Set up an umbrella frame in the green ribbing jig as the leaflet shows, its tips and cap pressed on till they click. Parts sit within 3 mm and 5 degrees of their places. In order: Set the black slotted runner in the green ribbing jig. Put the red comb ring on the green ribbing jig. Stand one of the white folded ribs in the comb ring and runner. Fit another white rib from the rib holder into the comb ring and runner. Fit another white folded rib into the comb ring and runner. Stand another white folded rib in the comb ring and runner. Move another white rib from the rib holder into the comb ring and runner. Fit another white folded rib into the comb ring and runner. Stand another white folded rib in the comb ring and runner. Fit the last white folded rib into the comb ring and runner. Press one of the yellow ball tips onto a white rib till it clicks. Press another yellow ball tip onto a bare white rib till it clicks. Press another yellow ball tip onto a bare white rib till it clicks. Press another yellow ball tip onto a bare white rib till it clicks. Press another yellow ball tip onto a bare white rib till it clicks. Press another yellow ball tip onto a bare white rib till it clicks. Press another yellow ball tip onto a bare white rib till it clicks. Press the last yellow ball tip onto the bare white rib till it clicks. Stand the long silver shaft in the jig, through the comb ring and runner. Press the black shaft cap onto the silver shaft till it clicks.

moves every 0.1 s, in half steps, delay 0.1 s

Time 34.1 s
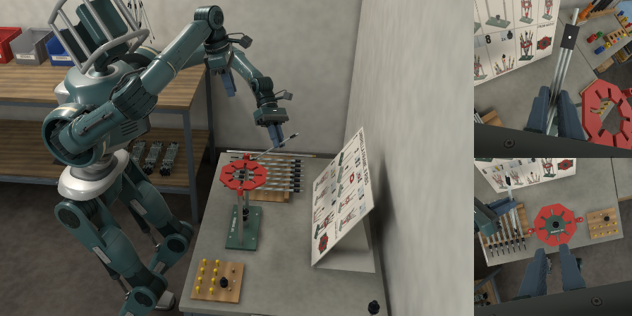C535 R492661555525597496487500401017e436635502 L528719578524559423420468450012e478682685

L495404484459536471500
L495404484461536469500
L490404483461536469500
L482404480461536469500
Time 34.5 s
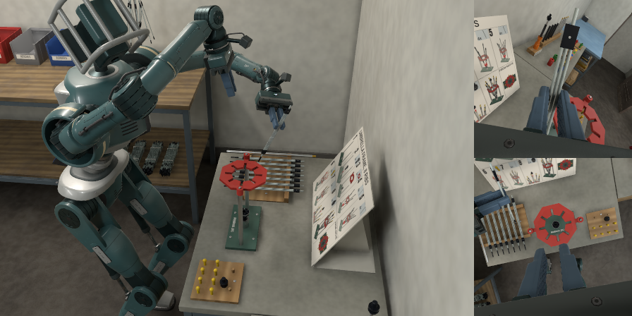C535 R492661555525597496487500401017e436635502 L527699575511531406405477481012e476690687

L473406473461534469500
L450416456466530473500
L428432443471524479500
L410460430482514487500
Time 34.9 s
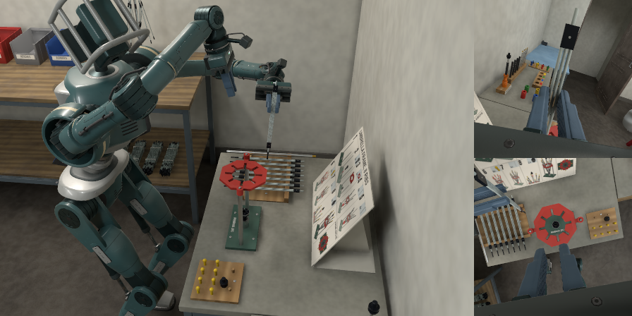C535 R492661555525597496487500401017e436635502 L521682570494508400400494505012e479698681

L408488429e510496483
L419514439498502499500e508494489
L435530453
L464538474
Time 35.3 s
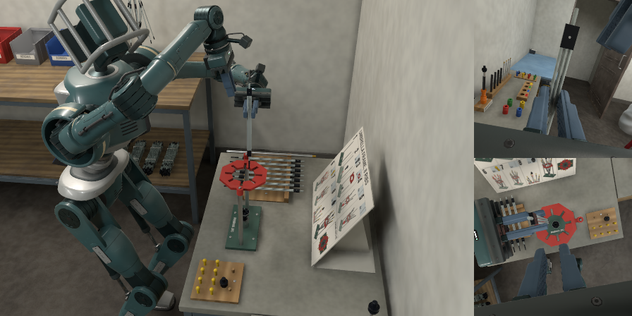C535 R492661555525597496487500401017e436635502 L501679554488500401401500512012e481699676

L489534492
L500524500
hold
hold
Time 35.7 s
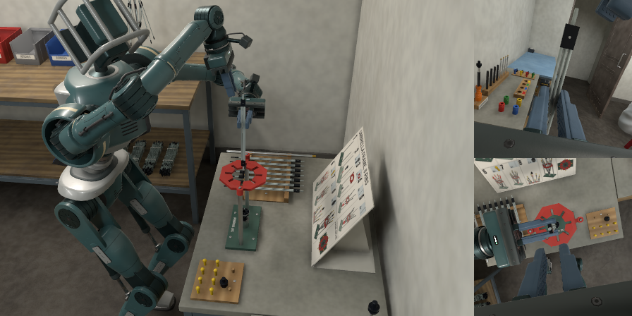C535 R492661555525597496487500401017e436635502 L499685552488500401401500512012e481703675

hold
R521516495
R539532491
R541544490
R531542495
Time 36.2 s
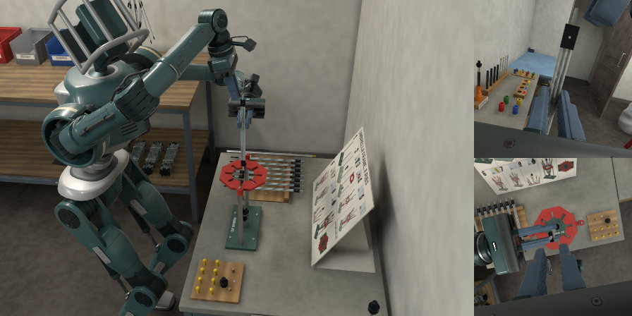C535 R494663555525597496487500401017e438637502 L498685552488500401401500512012e481703675

R516528499
R506510499
hold
R500500500501500498482
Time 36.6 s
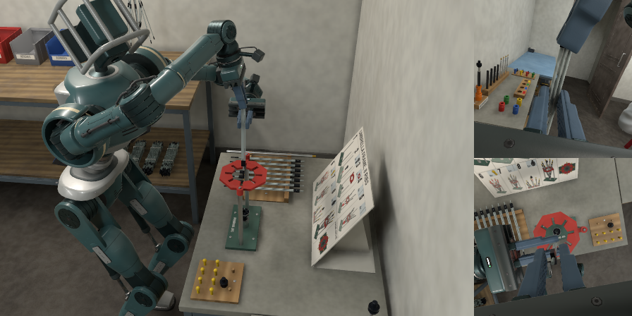C535 R500670554525597496487500401017e440640502 L499685552488500401401500512012e481703675

hold
hold
hold
hold
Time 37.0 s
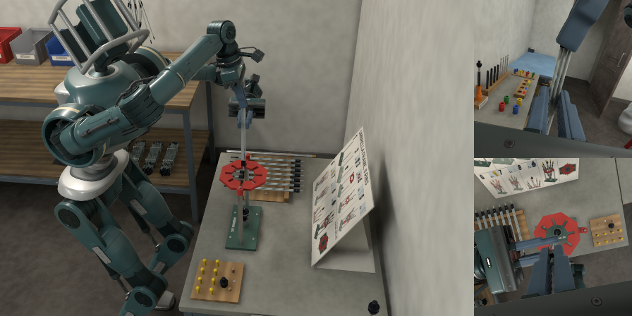C535 R500670554526597497487500401004e440640502 L499685552488500401401500512012e481703675

hold
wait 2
L500500500502500501514
hold
hold
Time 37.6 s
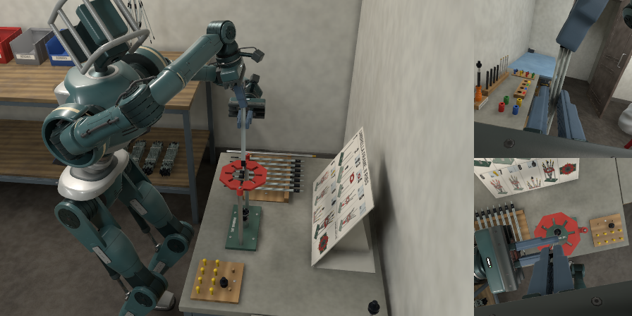C535 R500670554526597497487500401003e440640502 L499685552488500401401500512016e481703675

hold
L504502528
L511502577
L527506613505494504495
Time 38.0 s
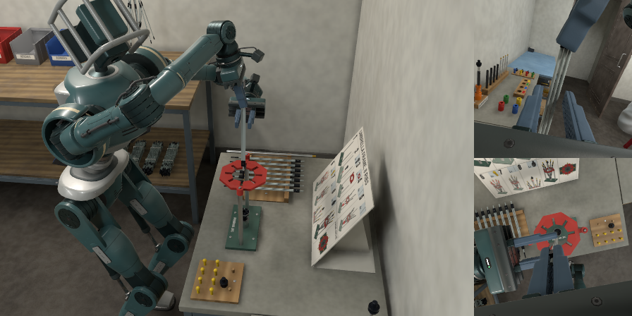C535 R500670554526597497487500401003e440640502 L499685554488500401401500512026e480703677

L545516619513484509500
R501514498 L563532597523472516500
R504538498 L576548572531462522500
R506558499 L577564551533456526500
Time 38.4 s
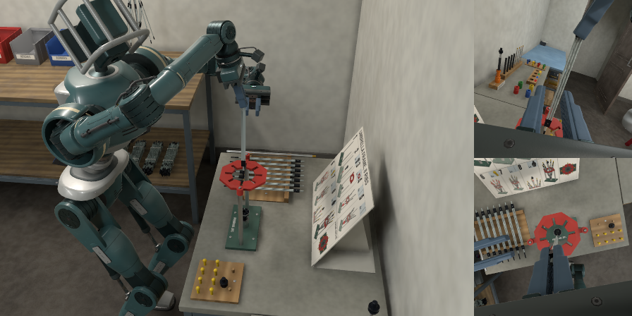C535 R500670554526597497487500401003e440641501 L506688575496506400400495504021e469699693

R506564499 L568578539534454527500
R504564498500498500500 L555588530536454526500
R504562498 L544594524536456526500
R506564499 L539600521534456527500
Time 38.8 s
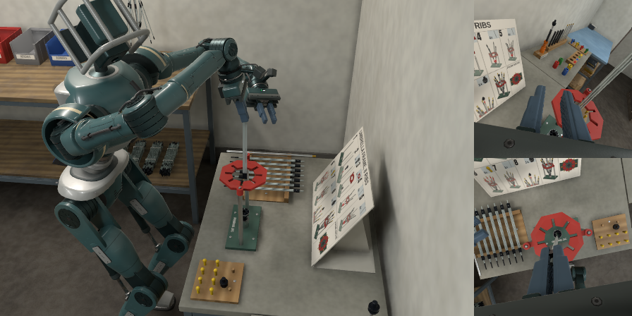C535 R501683554526597496487500401003e442646498 L522704586526535410409479466021e467689698

R506564499 L536606519534454527500
R506560499 L533610519536452529500
R504546498 L532610518536452526500
R503530500 L530610519536452526500e545514441
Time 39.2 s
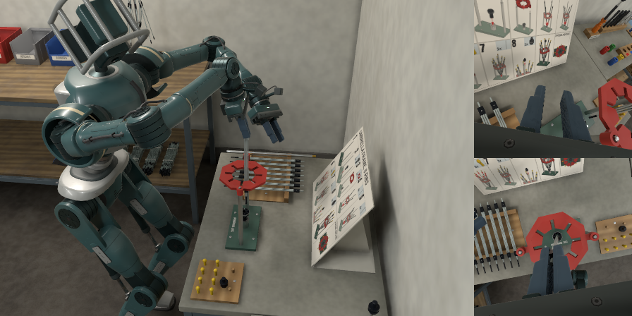C535 R502695553526597496487500401003e444652496 L528723589540558429426475437021e472686693

R502514501 L528610520536454526500e546514432
R500504500 L525608520536454529500e546516427
L522610521536454529500e544526416
L520600517533456526500e538526414
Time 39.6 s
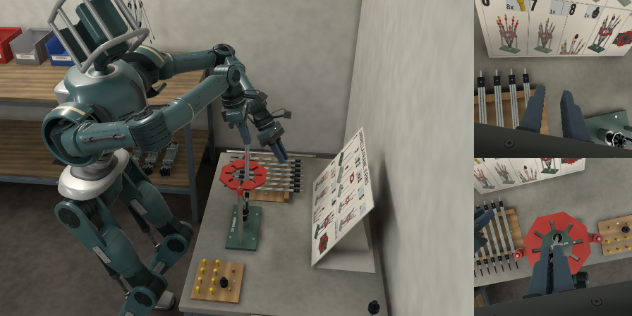C535 R502701553526597496487500401003e444654495 L535749594545583467461485409021e481689679

L515578513526466519500
L510552510518478513500
L504524505508490506500
hold
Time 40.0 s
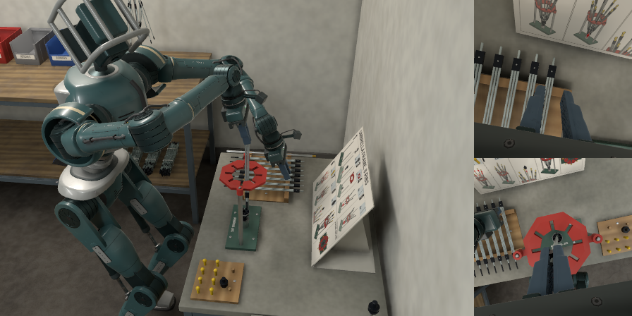C535 R502701553526597496487500401003e444653495 L539765597537593493485498401021e487694665

hold
L500498500500500500500
hold
R502504501 L500500500
R504510505
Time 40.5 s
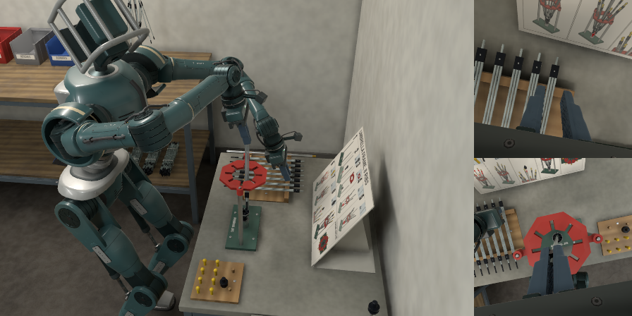C535 R502701553526597497487500401003e444654495 L539767597536593496488500401021e487695664

R505512506
hold
hold
hold
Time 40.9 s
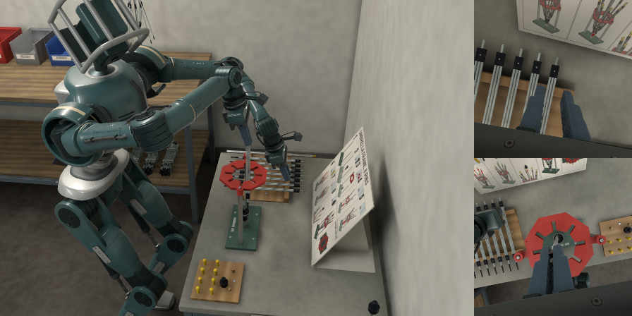C535 R503702554526597496487500401003e445654496 L539767597536593496488500401021e487695664

R500508500 L489512502502500511500
R500518500 L478526504504500525500
R500522500 L465540504506500539500
R500520500 L459548505506500546500
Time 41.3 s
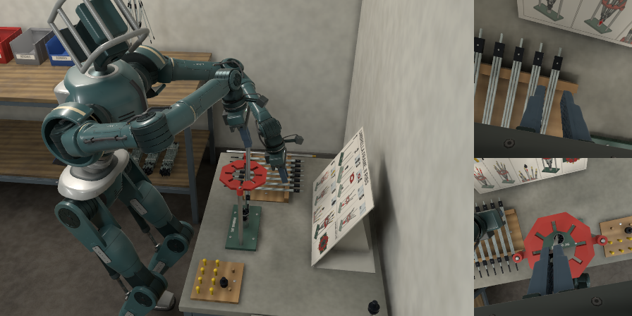C535 R503705554526597496487500401003e445655496 L536770598525597497488500401021e488695662

R500512500 L463552503505500538500
L476550502502500524500
R500502500 L489540502
L499526502500500503500
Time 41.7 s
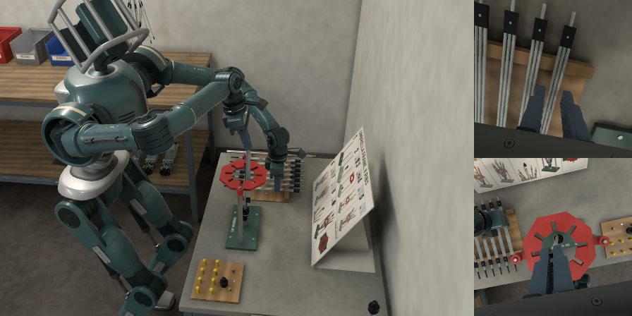C535 R503706554526596496487500401003e446656496 L529781598501600500488500401021e488701656

L500512500
L500504500
hold
hold
R510502497501500506500 L500500500500500500479
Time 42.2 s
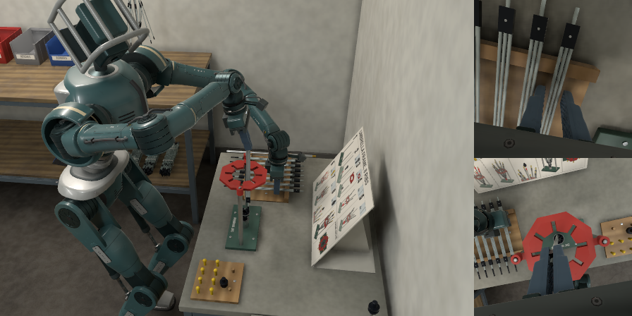C535 R503706554526596496487500401003e446656496 L529783598500600500488500401021e488703655

R521504495502500511500
R532504493503500517500
R539506494503500520500
R545508493503500520500
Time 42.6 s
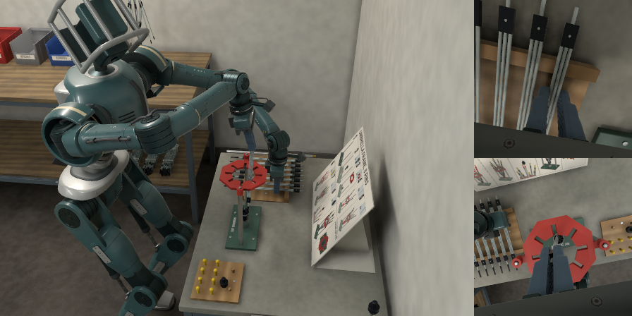C535 R507707553519598498487500401003e448658498 L529783598500600500488500401012e488703655

R543508492503500520500
R537508493503500517500
R526506494502500511500
R514504498501500506500
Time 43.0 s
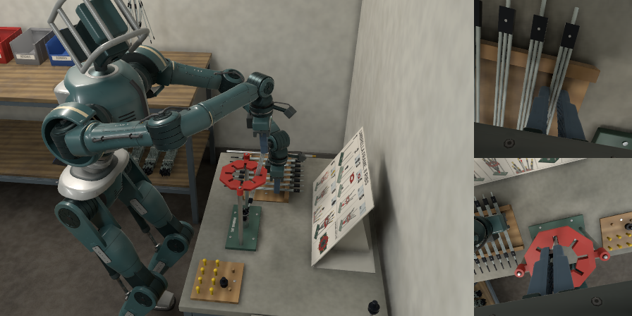C535 R516708551505600500487501401003e453661508 L529783598500600500488500401012e488703655

hold
hold
hold
R500500500500500500514 L500474500
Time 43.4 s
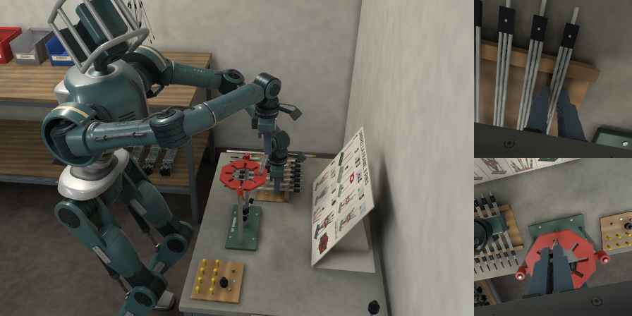C535 R517709551503600501487501401003e454662511 L529783598500600500488500401012e488703655

L501442498498502499500
L504410491487510491500
R500492500 L503394482476522482500
R497452500 L503394475466530475500
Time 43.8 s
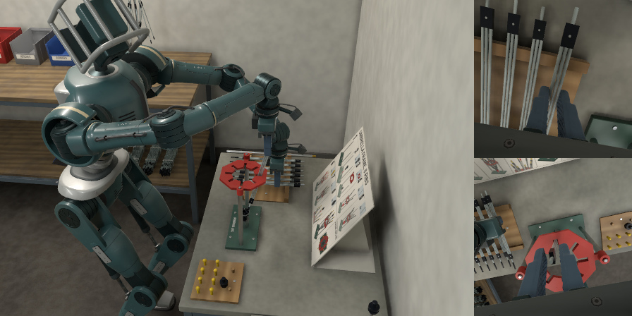C535 R517709551502600501487501401017e454662511 L530773597503600497485497401012e488698659

R492410501500502497500 L501402471461534472500
R475392504499500492500 L501408471459534471500e476478564
R456394506498500489500 L502406470461534469500e474480560
R441402507498500486500 L499408470462534470500
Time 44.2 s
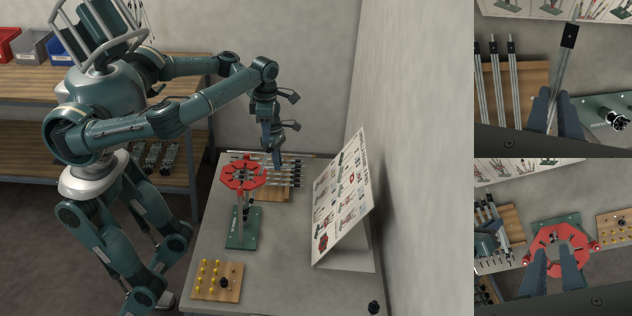C535 R516696551504600501487501401017e451655511 L530754593517595473463480409012e484691674

R435406508496500482500 L498406469459536471500
R431408510496500482500 L497406470459536471500
R431412510497500483500e453444476 L496406472459534471500
R443428508498500486500 L496406472461534469500
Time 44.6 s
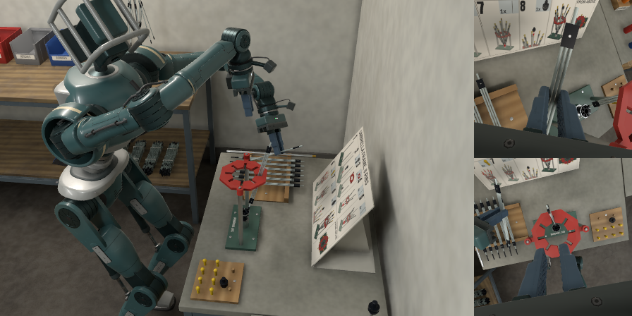C535 R504676553516599498487500401017e443643504 L530734586525578442436468430012e478690684

R456446506498500489500 L496404472461536469500
R479472502 L494404474461536469500
L494404474459534471500
L493404475459534471500
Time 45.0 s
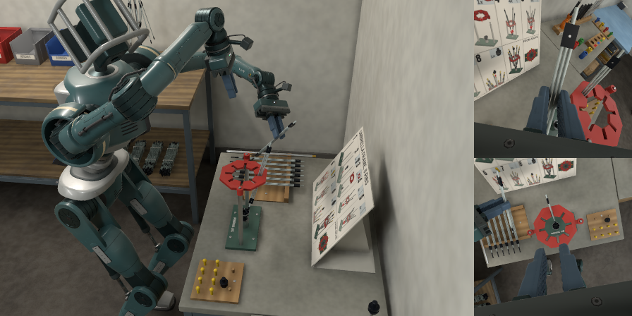C535 R492661554526597497487500401017e436636501 L528711580520549415413470462012e475693688

L490404476461536469500
R500500500 L483404473459536468500
L472406467461534469500
L451418452466530473500
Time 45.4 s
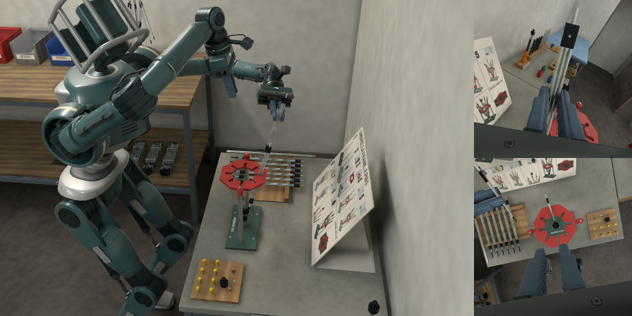C535 R493661554525597497487500401017e436636501 L526691575504520402402484493012e476700684

L429434438474524478500e519520457
L410460427484514488500e513508472
L405486426494506495500e510498483
L417514437e505500489
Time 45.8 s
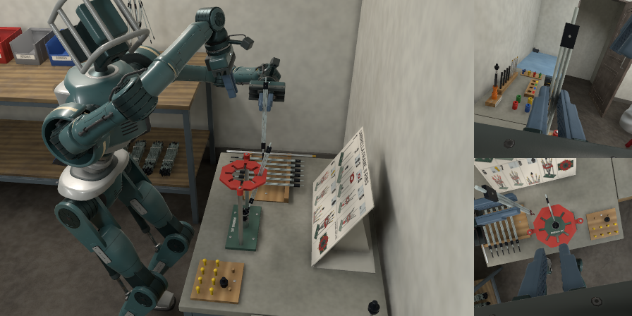C535 R493661554525597497487500401017e436636501 L515678565489502401401499511012e480705675

L436532451e503508490
L466538475e497514498
L489536492
L500524500
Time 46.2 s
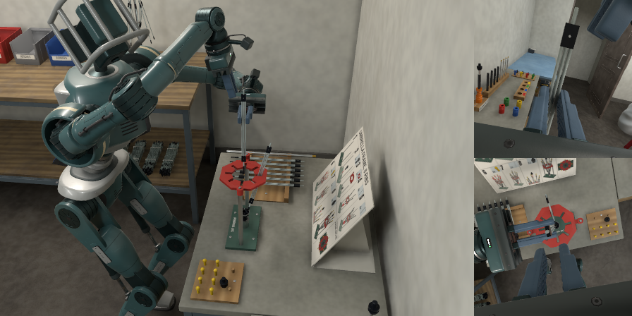C535 R493661554525597497487500401017e436636501 L499682552488500401401500512012e481706673

hold
hold
hold
R517514497
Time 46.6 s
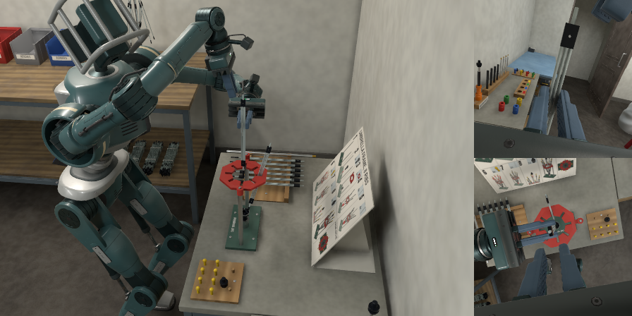C535 R493661554525597497487500401017e436636501 L499685552488500401401500512012e480708674

R534530495
R537542493
R528540496
R514526498
